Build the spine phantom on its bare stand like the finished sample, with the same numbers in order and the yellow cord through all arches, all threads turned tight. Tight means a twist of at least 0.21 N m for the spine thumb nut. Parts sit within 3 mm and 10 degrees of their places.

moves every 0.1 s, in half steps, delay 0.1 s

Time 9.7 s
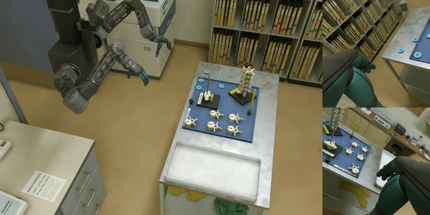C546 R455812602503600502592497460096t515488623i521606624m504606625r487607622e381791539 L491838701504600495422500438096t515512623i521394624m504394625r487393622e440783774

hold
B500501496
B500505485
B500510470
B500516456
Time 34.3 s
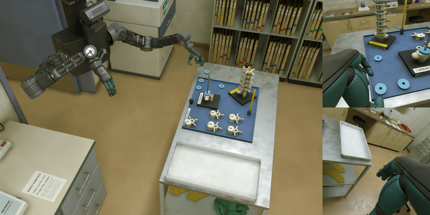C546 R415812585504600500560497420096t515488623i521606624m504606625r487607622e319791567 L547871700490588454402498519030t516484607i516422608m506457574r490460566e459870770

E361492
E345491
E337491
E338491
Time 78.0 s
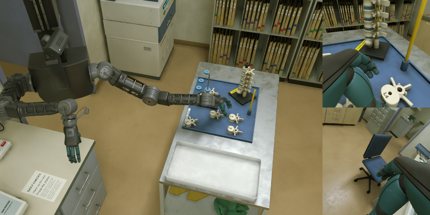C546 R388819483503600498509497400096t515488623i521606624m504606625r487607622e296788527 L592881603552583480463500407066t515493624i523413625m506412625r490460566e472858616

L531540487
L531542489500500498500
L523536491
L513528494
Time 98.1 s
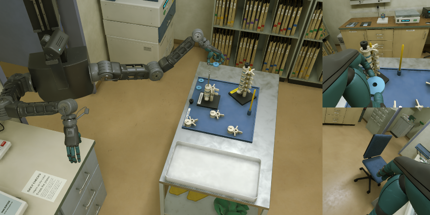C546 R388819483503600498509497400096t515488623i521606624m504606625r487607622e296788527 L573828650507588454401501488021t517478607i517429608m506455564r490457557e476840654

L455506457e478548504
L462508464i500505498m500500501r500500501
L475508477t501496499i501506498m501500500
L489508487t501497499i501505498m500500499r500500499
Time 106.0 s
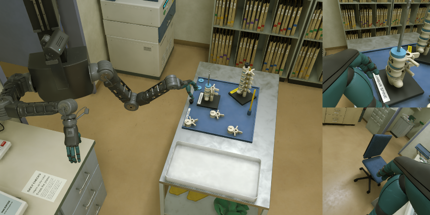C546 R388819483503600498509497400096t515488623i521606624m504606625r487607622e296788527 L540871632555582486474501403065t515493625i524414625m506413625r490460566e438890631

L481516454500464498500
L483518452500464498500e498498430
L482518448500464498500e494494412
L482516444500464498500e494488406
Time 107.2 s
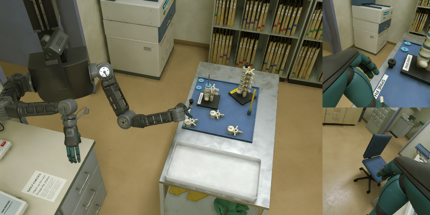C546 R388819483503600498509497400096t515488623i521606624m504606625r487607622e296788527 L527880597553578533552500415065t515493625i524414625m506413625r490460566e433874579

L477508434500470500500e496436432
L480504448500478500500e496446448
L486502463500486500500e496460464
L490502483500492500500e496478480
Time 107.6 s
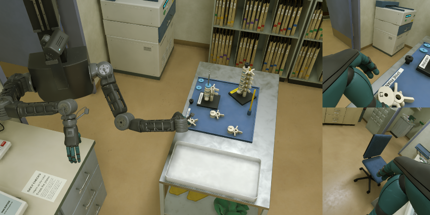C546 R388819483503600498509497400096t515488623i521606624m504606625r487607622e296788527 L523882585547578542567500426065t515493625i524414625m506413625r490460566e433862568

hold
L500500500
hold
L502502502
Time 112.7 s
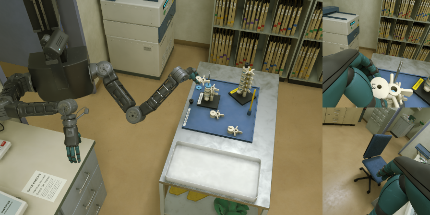C546 R388819483503600498509497400096t515488623i521606624m504606625r487607622e296788527 L544831627562578508512500401041t515484624i524429625m506429625r490458556e452854575

L551454583500520498500
L549476581500516498500
L545492576500510498500
L534504557500506500500
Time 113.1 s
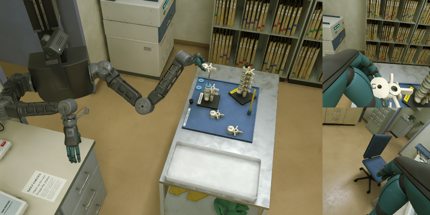C546 R388819483503600498509497400096t515488623i521606624m504606625r487607622e296788527 L555820646563578498497500400041t516484625i524428625m506429625r490457556e467842584

L522508538
L510506517
L503502506
Lt501483497
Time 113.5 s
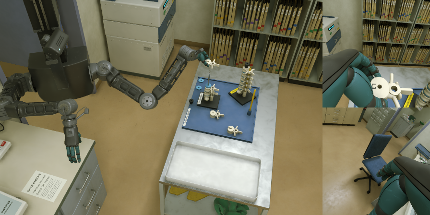C546 R388819483503600498509497400096t515488623i521606624m504606625r487607622e296788527 L559822653562578497495500400041t516484625i524428625m506429625r490457556e469841587

hold
L502500498
L504502485502500500500
L507504473
L508504463
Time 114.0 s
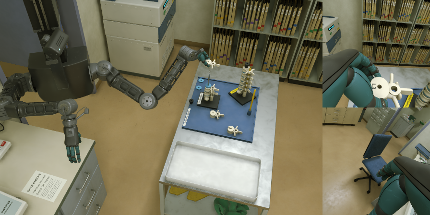C546 R388819483503600498509497400096t515488623i521606624m504606625r487607622e296788527 L560822651563578498495501400041t516484625i524428625m506429625r490457556e469841586

L510506461500500502500
L509506469
L506508479500502502500
L503508490
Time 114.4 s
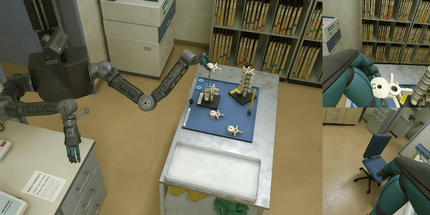C546 R388819483503600498509497400096t515488623i521606624m504606625r487607622e296788527 L562823644562578498495501400041t516484625i524428625m506429625r490457556e467842585

L502508496
L500506500
L500506500
L500508500
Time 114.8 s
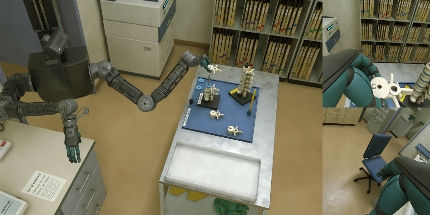C546 R388819483503600498509497400096t515488623i521606624m504606625r487607622e296788527 L562825643562579497494501400041t516484625i524428625m506429625r490457556e467843584

L500510500
Lt500484497
hold
hold
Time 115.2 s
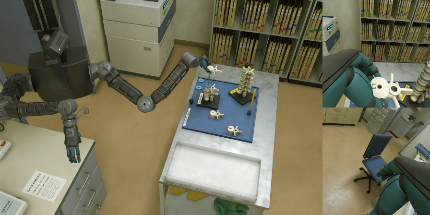C546 R388819483503600498509497400096t515488623i521606624m504606625r487607622e296788527 L562826643562579497494501400041t515484625i524429625m506429625r490457556e466843584

L500510502
L500522502
L500538500
L500552500
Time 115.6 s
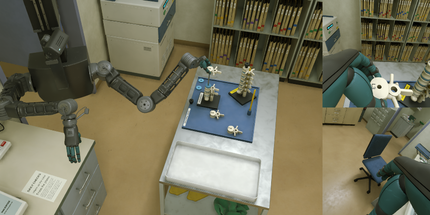C546 R388819483503600498509497400096t515488623i521606624m504606625r487607622e296788527 L562829643562579497494501400041t514484624i524429625m506429625r490457556e465846584

L500566500
L500574500
L500576500
L500570500
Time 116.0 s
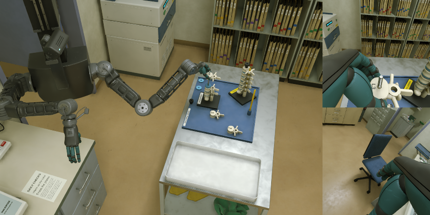C546 R388819483503600498509497400096t515488623i521606624m504606625r487607622e296788527 L562843643562579497494501400041t514484624i524429625m506429625r490457556e460853583

L500554500t503483497
L500538500
L500524500
L500516500
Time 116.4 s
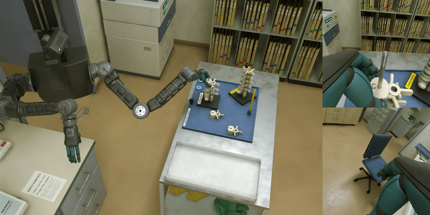C546 R388819483503600498509497400096t515488623i521606624m504606625r487607622e296788527 L562853643562579497494501400041t515484624i524429625m506429625r490457556e457856583

L500508500
hold
hold
Lt500492499i499504499m500503499
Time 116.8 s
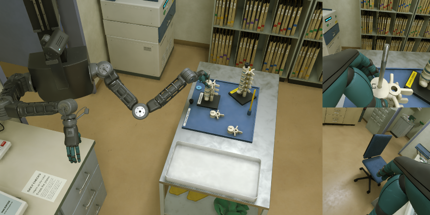C546 R388819483503600498509497400096t515488623i521606624m504606625r487607622e296788527 L562856643562579497494501400041t516484624i524429625m506429625r490457556e457857583

Lt499500500i500501500m500501500
Lt500502500i500498500m500498500
Lt500504500i500496500m500496500
Lt500509500i500487500m500486500r500501502
Lt500510500i500486500m500486500r500502506
Lt500504500i500490500m500490500r500503507
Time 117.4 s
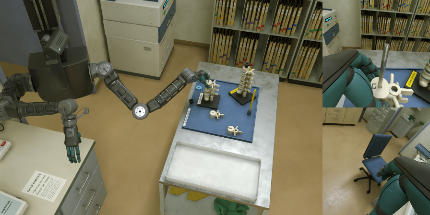C546 R388819483503600498509497400096t515488623i521606624m504606625r487607622e296788527 L562856643562579497494501400057t515492624i524419626m506420625r490458557e457857583

Li500497500r500502506
L496496500t500498500r500500504
L486490502r500500503
L474482501
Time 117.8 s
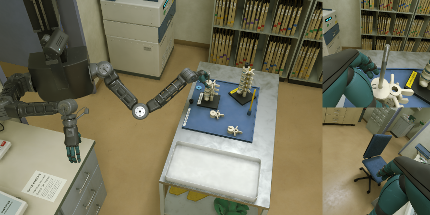C546 R388819483503600498509497400096t515488623i521606624m504606625r487607622e296788527 L561855644562579497494501400065t515494624i524414626m506413625r490460565e456857582

L466478502e487508491
L456472501
L444466502
L444466502
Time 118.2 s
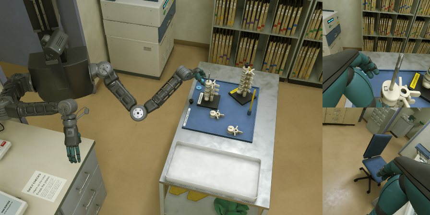C546 R388819483503600498509497400096t515488623i521606624m504606625r487607622e296788527 L552849644562579497494501400065t515493624i524414626m506413625r490460566e453858579

L454474501
L472482503
L488492501
hold
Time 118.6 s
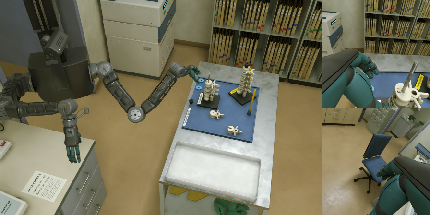C546 R388819483503600498509497400096t515488623i521606624m504606625r487607622e296788527 L545845644562579497494501400065t515493624i524414626m506413625r490460566e451858577

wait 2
Lt500502500i499497500m499505499
Lt499507501i496491501m499522490
Lt500514500i494485500m499536472
Lt500516499i493485498m500535460
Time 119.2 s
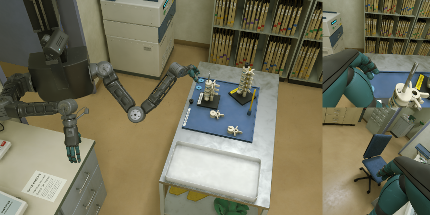C546 R388819483503600498509497400096t515488623i521606624m504606625r487607622e296788527 L545845644562579497494501400066t515498625i522406626m505429619r490460566e451858577

Lm502520462
Lt500506498
Lm500501491
Lt500501500m500500497
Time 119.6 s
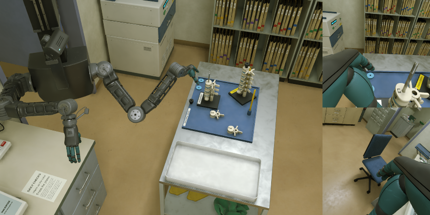C546 R388819483503600498509497400096t515488623i521606624m504606625r487607622e296788527 L545845644562579497494501400070t515511623i516396624m506456578r490460566e451858577

hold
hold
hold
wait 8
L501512510500506502500t500496501i499502501
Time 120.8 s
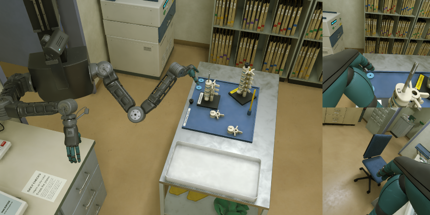C546 R388819483503600498509497400096t515488623i521606624m504606625r487607622e296788527 L545845644562579497494501400071t515512623i516396624m506456575r490460566e451858577

L504524522500512502500t500484501i499512501
L506532532500520502500t500484500
L506538536500526504500t500488497i500512496
L506540538502530504500t500491491i500511488
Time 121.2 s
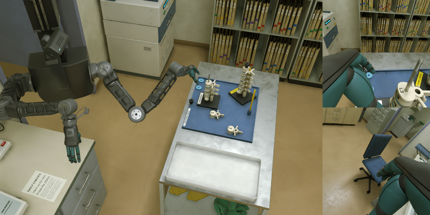C546 R388819483503600498509497400096t515488623i521606624m504606625r487607622e296788527 L546849648560580492486501401053t515499624i515407626m506456575r490460566e452859579

L506540538502534504500t501489484i501513483
L506538538500536504500t501491486i501506490
L506534536501536506500t500496492i501503494
L508532533503536506500t499499499i499500500
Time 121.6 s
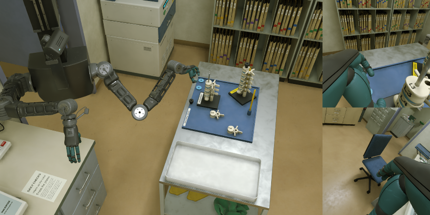C546 R388819483503600498509497400096t515488623i521606624m504606625r487607622e296788527 L547858656553582478460501408031t516485608i516421610m506456575r490460566e457862587

L508534531502536504500t499496500i500504499m500500498r500499499
L506534532502536504500t500498500i500501500m500500499r500499500
L506532532502534504500t500496499i500503499m500500498r500500499e522510550
L508532531504534504500t501494498i501505498m500500497r500500497
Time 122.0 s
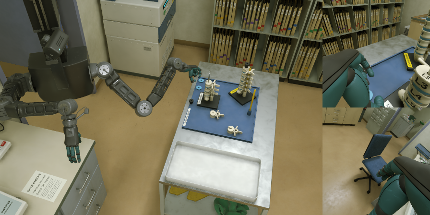C546 R388819483503600498509497400096t515488623i521606624m504606625r487607622e296788527 L548866662542584467437501422027t516482608i516424609m506456573r490459565e462863596

L508532531504536504500i501506498
L508534531502536504500t500504499i500497499m500500502r500500502
L508534531502534504500
L508538533504534504500
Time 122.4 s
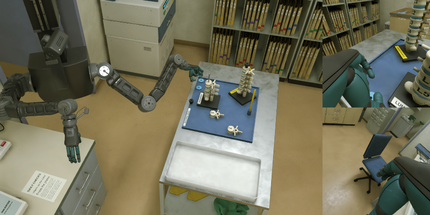C546 R388819483503600498509497400096t515488623i521606624m504606625r487607622e296788527 L549872668532586460421501438021t516478606i517428607m506456571r490459563e465863605

L508540535504534502500t500502500
L508540535504532502500
L508536533504528502500
L505530528502520502500
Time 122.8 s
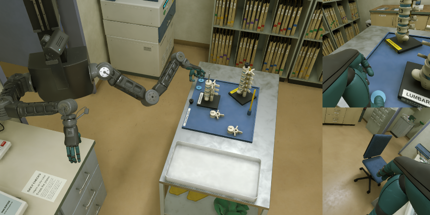C546 R388819483503600498509497400096t515488623i521606624m504606625r487607622e296788527 L551881676518588456407501462029t516483607i516423607m506456574r490460566e470862620

L504524522502514500500
L503514512
hold
hold
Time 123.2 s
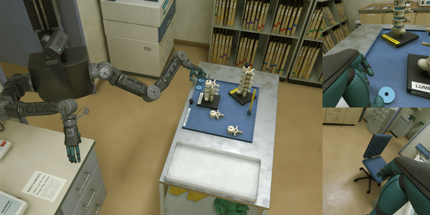C546 R388819483503600498509497400096t515488623i521606624m504606625r487607622e296788527 L551885680514589456404501471029t516483607i516423607m506456574r490460566e471861624

hold
hold
L501516492
L504534481
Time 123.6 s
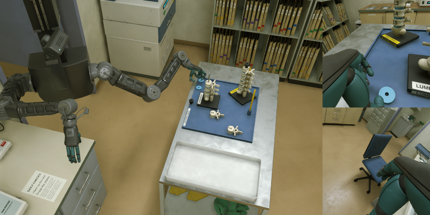C546 R388819483503600498509497400096t515488623i521606624m504606625r487607622e296788527 L551885680515589456405501470029t516483607i516423607m506456574r490460566e470862624

L505548473
L507552471
L506546479
L505534489
